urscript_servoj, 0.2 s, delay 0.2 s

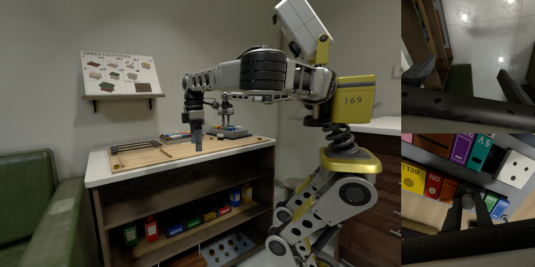R joints 82 38 -73 57 -102 96 99, 575 -324 896, 0 0 -100, -99 -14 0, 23. L joints 101 74 -97 107 -86 92 -107, 403 364 926, 0 0 -100, -65 76 0, 110. Torso joints 354. Base. Camera 68 889 1075, 51 -84 -18, -86 -51 -4
servoj([1.4285, 0.6613, -1.2813, 0.9886, -1.7790, 1.6753, 1.7258]) # right
rq_move(202) # right
servoj([1.7552, 1.2901, -1.6977, 1.8628, -1.5072, 1.6052, -1.8620]) # left
rq_move(0) # left
set_torso([0.354])
set_base([0.000, 0.000, 0.0000])

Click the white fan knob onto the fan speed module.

servoj([1.4064, 0.6577, -1.2857, 0.9777, -1.7838, 1.6475, 1.7192]) # right
rq_move(255) # right
servoj([1.7550, 1.2835, -1.6979, 1.8567, -1.5063, 1.6067, -1.8615]) # left
set_base([0.000, 0.000, 0.0001])
